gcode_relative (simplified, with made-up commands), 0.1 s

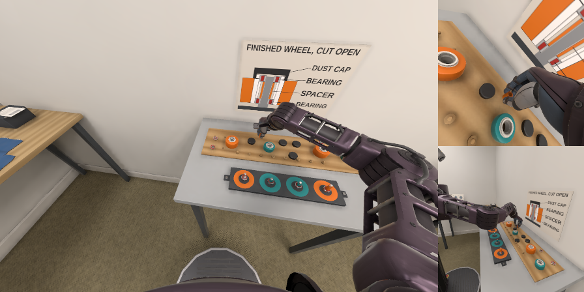R 587 -182 914, 0 0 -100, 100 3 0, 4, tips 13 32 104, 20 49 106, 5 48 105, -8 34 51, -18 33 46. Base. Camera 130 -2 1361, 66 1 -75, 1 -100 0

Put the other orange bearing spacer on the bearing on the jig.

G91 G1 X-15.1 Y6.7 Z6.5 A-0.1 B-0.1 C4.0 S0.0
